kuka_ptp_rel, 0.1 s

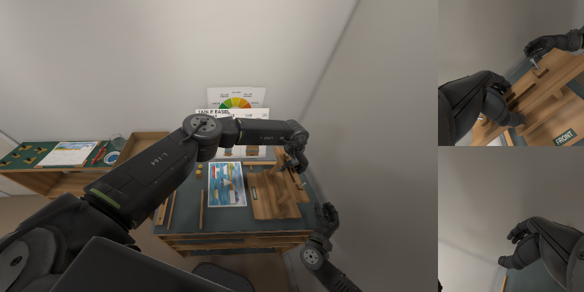R joints -2 44 -48 92 100 68 49, 469 -308 137, 93 29 21, 32 -94 -13, 36, tips 13 15 105, 18 64 105, 3 63 105, -11 64 102, -23 66 92. L joints 84 -8 -101 55 -85 55 168, 535 -157 222, -5 22 -97, -29 93 22, 51, tips 12 -8 104, 17 -71 105, 3 -72 105, -10 -72 102, -23 -67 92. Torso joints 850. Base. Head 17 46. Camera 131 20 721, 66 20 -72, 29 -96 0

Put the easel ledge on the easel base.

R: PTP_REL {A1 -0.02, A2 0.06, A3 0.03, A4 0.09, A5 0.05, A6 -0.01, A7 -0.04}
L: PTP_REL {A1 -2.49, A2 0.31, A3 1.43, A4 -0.37, A5 -2.80, A6 -0.06, A7 -0.38}
L: GRIP(36.2)
